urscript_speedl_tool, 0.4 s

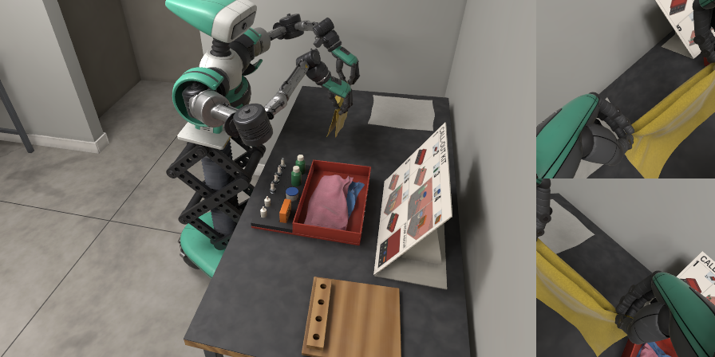R 212 763 1327, 4 100 8, 99 -3 -11, 0, tips 17 42 123, 22 57 126, 4 56 126, -13 50 122, -28 52 109. L 261 763 1514, -1 100 -9, -90 3 44, 0, tips 15 -46 121, 21 -58 126, 4 -59 125, -13 -52 122, -27 -55 109. Base. Camera 975, -3 63 78, 100 5 0

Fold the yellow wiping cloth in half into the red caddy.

speedl(in_tool([-0.059, -0.006, -0.011, 0.03, 0.00, 0.00]), a=5) # right
rq_move(255) # right
set_thumb([0.000, 0.000, 0.000]) # right
set_index([0.000, 0.000, 0.000]) # right
set_middle([0.000, 0.000, 0.000]) # right
set_ring([0.000, 0.000, 0.000]) # right
set_little([0.000, 0.000, 0.000]) # right
speedl(in_tool([0.068, -0.018, 0.005, -0.03, -0.02, -0.02]), a=5) # left
rq_move(255) # left
set_thumb([0.000, 0.000, 0.000]) # left
set_index([0.000, 0.000, 0.000]) # left
set_middle([0.000, 0.000, 0.000]) # left
set_ring([0.000, 0.000, 0.000]) # left
set_little([0.000, 0.000, 0.000]) # left
set_base([0.000, 0.000, 0.000])
